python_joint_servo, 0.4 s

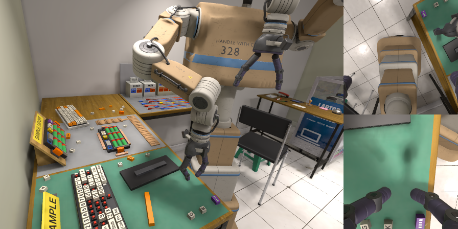R joints 62 26 -92 86 -73 -24 34, 344 -208 57, -1 1 -100, -39 92 1, 25, tips 0 -21 146, 0 20 147. L joints 120 -14 -91 90 -81 29 -75, 283 -26 380, 0 0 -100, 0 -100 0, 126, tips 0 75 146, 0 -74 147. Torso joints 638. Base. Camera 827 -379 482, -91 14 -38, 10 99 11
right.servo_j([1.081, 0.455, -1.601, 1.509, -1.276, -0.411, 0.598])
right.gripper.move(0.025)
right.move_thumb(0.000, -0.021, 0.146)
right.move_index(0.000, 0.020, 0.147)
left.servo_j([2.101, -0.240, -1.587, 1.566, -1.421, 0.510, -1.301])
left.gripper.move(0.126)
left.move_thumb(0.000, 0.075, 0.146)
left.move_index(0.000, -0.074, 0.147)
torso.move(0.638)
base.move(0.000, 0.000, 0.000)

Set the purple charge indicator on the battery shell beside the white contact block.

right.servo_j([1.131, 0.139, -1.620, 1.032, -1.242, -0.315, 0.462])
right.move_index(0.000, 0.020, 0.146)
left.servo_j([2.099, -0.242, -1.588, 1.565, -1.420, 0.508, -1.299])
